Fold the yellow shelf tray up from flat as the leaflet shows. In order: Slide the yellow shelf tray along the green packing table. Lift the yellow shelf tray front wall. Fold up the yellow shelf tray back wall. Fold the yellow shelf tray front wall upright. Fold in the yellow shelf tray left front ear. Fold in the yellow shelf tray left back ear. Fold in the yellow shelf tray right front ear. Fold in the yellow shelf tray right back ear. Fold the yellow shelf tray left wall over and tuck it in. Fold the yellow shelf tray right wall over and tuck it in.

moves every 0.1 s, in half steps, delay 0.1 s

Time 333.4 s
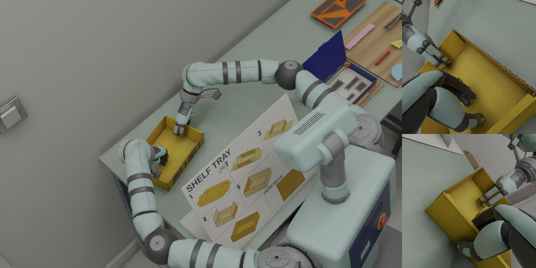C556 R465865499493600502450498414008t513533603i517554604m503554604e549821517 L445866465491599491450487414023t512478604i518440605m503443605e457826381

Rt503525487
Rt503524488i499488496m500496499 Li501488501
Rt503524487
Ri499488495m500495498 Li500488501
R497498495 Li500489502
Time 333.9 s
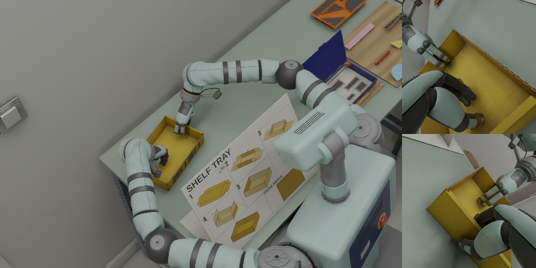C556 R465866500493600502450498414001t513536602i518549603m503550603e549821518 L445866465491599490450487414023t512478604i518442606m503443605e457826382

hold
R498498499
Li501489501
Rt503525487i498485494m501493497 Li501490501
hold
R498500499
